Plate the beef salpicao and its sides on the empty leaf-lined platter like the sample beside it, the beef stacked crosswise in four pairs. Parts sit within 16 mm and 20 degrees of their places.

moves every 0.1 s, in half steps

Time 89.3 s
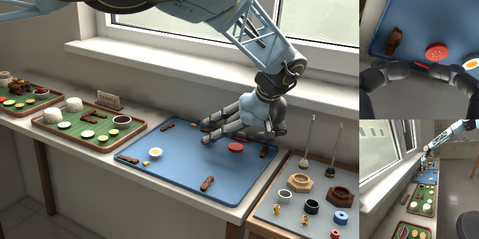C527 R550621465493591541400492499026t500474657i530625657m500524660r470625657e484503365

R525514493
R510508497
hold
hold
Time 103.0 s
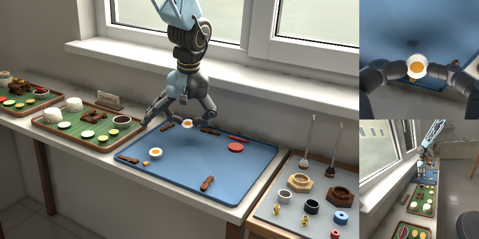C527 R504618482499599515401497514026t500472658i530617663m500521660r470617663e459466406

R397486545497462500500r500501499e465474532
R398488548497462500500
R398490548498462499500
R397490545497462500500i500501499
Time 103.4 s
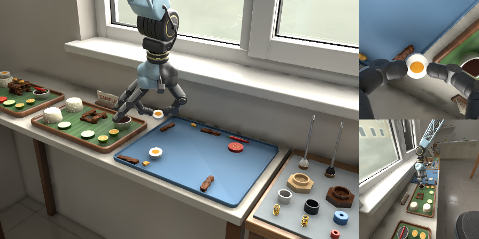C527 R482616492496599513401498486026t500472658i530618663m500521660r470618663e452461413

R399490546497462500500
R398490548498462499500
R396490547498462499500i500499500
R396488547497462500500
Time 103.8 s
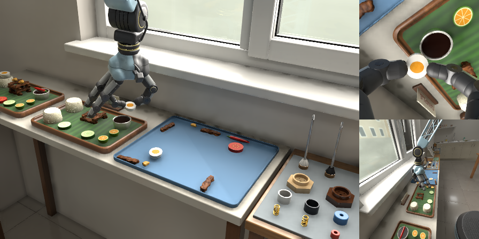C527 R460614502494599510409499459026t500472658i530618663m500521660r470618663e445458420

R396490547497462500500
R399490546498462499500
R396490547498462499500
R398490548498462499500
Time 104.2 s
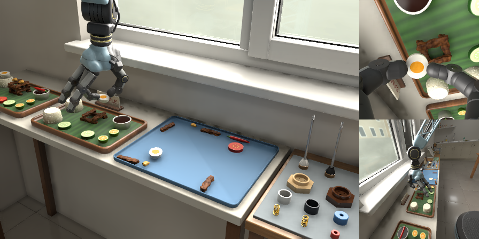C527 R441612510493600507422498438026t500472658i530617663m500521660r470618663e438457427

R398492548500462497500
R403496544500464497500e454502544
R412502538498468499500
R431508532500474500500
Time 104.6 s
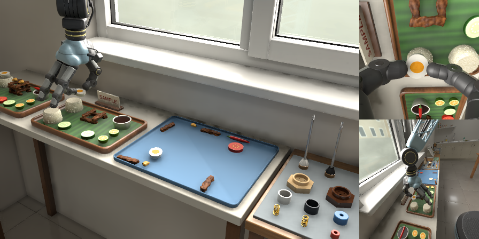C527 R421611519493600504441499420026t500472658i530617663m500521660r470618663e429458436

R457516519500484500500
R478520507500492500500
R493514503
hold
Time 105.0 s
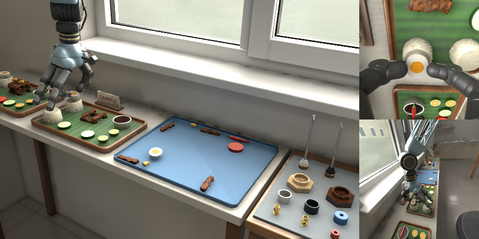C527 R415615522493600503447499415026t500472658i530617663m500521660r470618663e427461440

hold
hold
R500506500
R500510500t500501500m500499500
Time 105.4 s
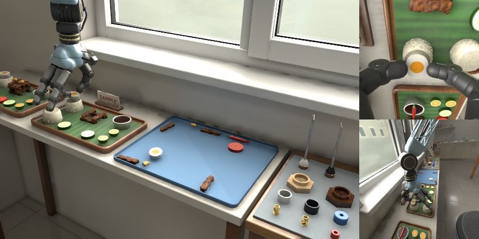C527 R415615522493600503447499415026t500472658i530617663m500521660r470618663e427461440

R499510502t500499500m500501500
hold
Rt500498500m500502500
R500496500t500497500i500502499m500504500r500502499
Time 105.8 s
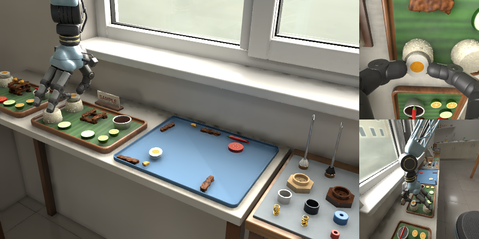C527 R415616522493600503447499415028t500471658i530617663m500522660r470618663e427462441

R500494500t500495500i500504497m500508500r500504497
R501492498t500493500i500505496m500510500r500505496
R510482490t500495500i500505496r500504497
R522472479500504500500t500498500r500504496
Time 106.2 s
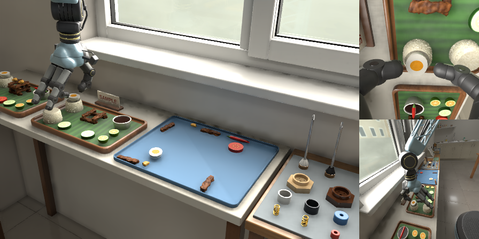C527 R415614521493600503447499415042t500465658i530622659m500531660r470622660e428461440

R546476456500514500500
R567490437500524503500
R579502426499532504500
R583506424498536506500
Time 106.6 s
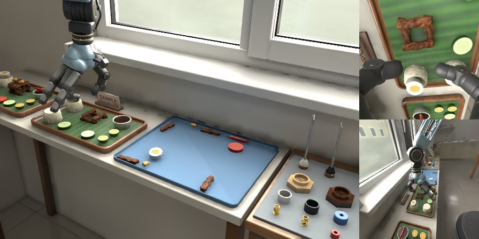C527 R428611510492600505434499425044t500465658i530624657m500532660r470625657e433455430

R583510424498536506500
R583512424498538506500
R584512422499538504500
R581512423499538504500
